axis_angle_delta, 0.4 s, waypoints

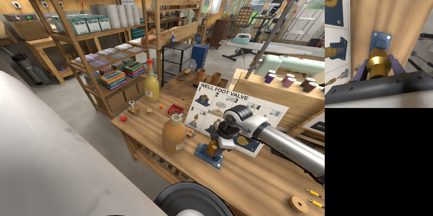R 583 -31 110, 0 0 -100, -90 -43 0, 56. Base. Camera 238 46 611, 60 40 -70, 56 -83 0

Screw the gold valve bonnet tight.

position: -0.1 0.0 0.0; rotation: 0.00 0.02 -1.00 30.4; gripper: 4.6
base: 0.0 0.0 0.0
